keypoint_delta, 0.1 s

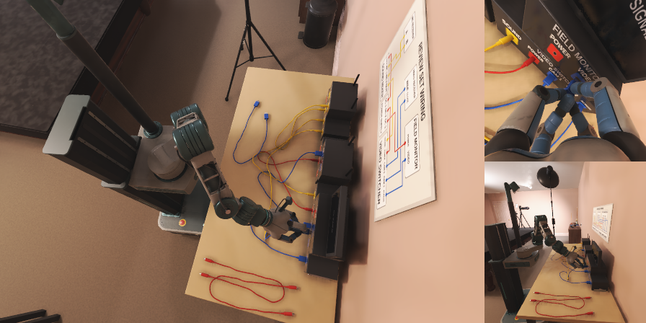R 114 962 107, 71 68 -16, -19 -3 -98, 0, tips 0 -10 158, 26 0 157, 0 9 157, 9 0 141. Base. Camera 1064, -9 92 38, 100 10 0

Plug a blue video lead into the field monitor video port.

R504499499501501504499501495t500503499i499500500m500493496r498500502
